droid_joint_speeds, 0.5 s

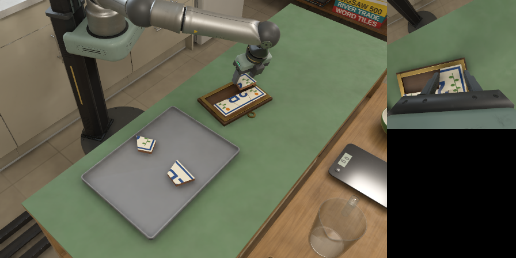R joints -132 -72 -109 65 -50 91 -122, 618 -155 54, -22 23 -95, 72 69 0, 61. Torso joints 514. Camera 693 -1129 864, -16 64 -75, 96 27 2

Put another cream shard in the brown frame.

[0.00, -0.02, -0.01, 0.01, -0.02, -0.02, 0.00, 0.54, 0.000]
